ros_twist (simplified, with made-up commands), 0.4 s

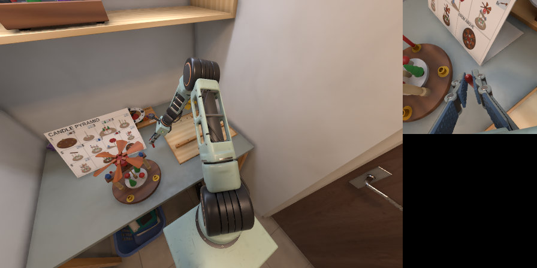R 619 74 118, 26 58 -77, 91 -41 -1, 13. Base. Camera -13 93 789, 56 -35 -74, -53 -85 0

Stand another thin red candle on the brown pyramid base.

twist: {linear: {x: -0.069, y: 0.165, z: 0.001}, angular: {x: 0.00, y: 0.01, z: 0.69}}
gripper: {position: 0.009}
cmd_vel: {linear: {x: 0.000, y: 0.000}, angular: {z: 0.000}}
